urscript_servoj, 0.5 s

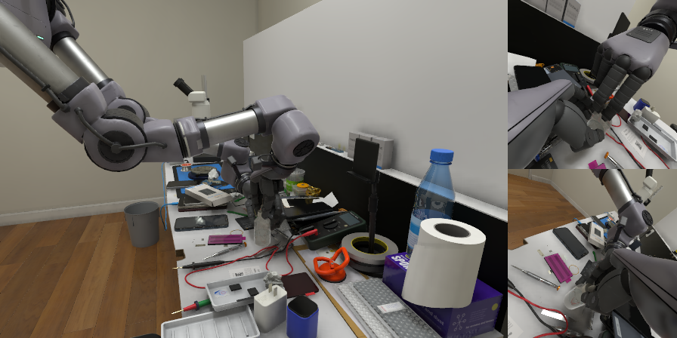R joints 31 -7 70 32 -103 -89, 530 -115 85, 0 0 -100, -16 99 0, 11, tips 19 33 124, 22 62 125, 5 56 124, -12 43 55, -28 40 51. L joints 30 -14 45 59 -60 -23, 534 -103 49, -36 -79 -50, -91 42 -1, 29, tips 16 -24 124, 22 -69 125, 5 -67 125, -12 -42 56, -28 -40 51. Torso joints 493. Base. Camera 319 -733 378, 28 92 -28, 96 -29 -1
servoj([0.5403, -0.1199, 1.2221, 0.5523, -1.7960, -1.5482]) # right
rq_move(225) # right
set_thumb([0.019, 0.033, 0.124]) # right
set_index([0.022, 0.062, 0.125]) # right
set_middle([0.005, 0.056, 0.124]) # right
set_ring([-0.012, 0.043, 0.055]) # right
set_little([-0.028, 0.040, 0.051]) # right
servoj([0.5268, -0.2477, 0.7802, 1.0258, -1.0480, -0.4008]) # left
rq_move(178) # left
set_thumb([0.016, -0.024, 0.124]) # left
set_index([0.022, -0.069, 0.125]) # left
set_middle([0.005, -0.067, 0.125]) # left
set_ring([-0.012, -0.042, 0.056]) # left
set_little([-0.028, -0.040, 0.051]) # left
set_torso([0.493])
set_base([0.000, 0.000, 0.0000])

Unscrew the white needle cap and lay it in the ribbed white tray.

servoj([0.6214, -0.1326, 1.0836, 0.5269, -1.8749, -1.7553]) # right
rq_move(255) # right
set_thumb([0.016, 0.076, 0.099]) # right
set_index([0.020, 0.035, 0.113]) # right
set_middle([0.005, 0.039, 0.114]) # right
set_ring([-0.012, 0.044, 0.055]) # right
set_little([-0.027, 0.040, 0.051]) # right
servoj([0.5289, -0.2506, 0.7587, 1.0192, -1.0460, -0.4082]) # left
rq_move(255) # left
set_thumb([0.021, -0.069, 0.102]) # left
set_index([0.021, -0.044, 0.116]) # left
set_middle([0.005, -0.044, 0.114]) # left
set_little([-0.027, -0.040, 0.051]) # left
